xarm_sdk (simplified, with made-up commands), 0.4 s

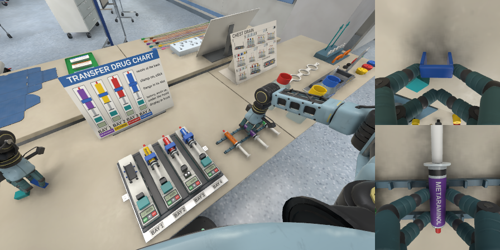R 470 -411 29, -1 -1 -100, -32 95 0, 16, tips 19 -16 130, 19 17 131, -19 17 131, -19 -16 131. L 413 515 40, -26 16 -95, -54 -84 1, 36, tips 19 25 130, 19 -27 131, -19 -6 124, -19 5 124. Base. Camera 126 -17 612, 59 -14 -79, -24 -97 0
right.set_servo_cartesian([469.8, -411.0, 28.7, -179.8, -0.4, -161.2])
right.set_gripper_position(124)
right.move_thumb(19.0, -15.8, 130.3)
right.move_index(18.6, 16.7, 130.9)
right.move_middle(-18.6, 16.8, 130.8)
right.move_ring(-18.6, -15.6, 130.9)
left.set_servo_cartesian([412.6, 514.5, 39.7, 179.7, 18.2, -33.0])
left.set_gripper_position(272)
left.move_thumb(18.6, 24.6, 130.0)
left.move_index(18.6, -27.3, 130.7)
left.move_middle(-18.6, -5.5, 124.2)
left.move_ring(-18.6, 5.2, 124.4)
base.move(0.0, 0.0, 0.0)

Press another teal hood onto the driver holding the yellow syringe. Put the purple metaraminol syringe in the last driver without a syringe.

right.set_servo_cartesian([468.6, -402.1, 80.0, -179.7, -0.4, -161.3])
right.set_gripper_position(10)
right.move_thumb(19.0, -1.5, 125.2)
right.move_index(18.6, -5.4, 120.8)
right.move_middle(-18.6, -6.4, 120.8)
right.move_ring(-18.6, 6.4, 120.9)
left.set_servo_cartesian([412.9, 514.3, 39.8, 179.7, 18.2, -33.0])
left.set_gripper_position(158)
left.move_thumb(18.6, 6.3, 124.8)
left.move_index(18.6, 2.6, 119.7)
left.move_middle(-18.6, 0.6, 122.2)
left.move_ring(-18.6, -0.9, 122.3)
base.move(0.1, 0.2, 0.0)
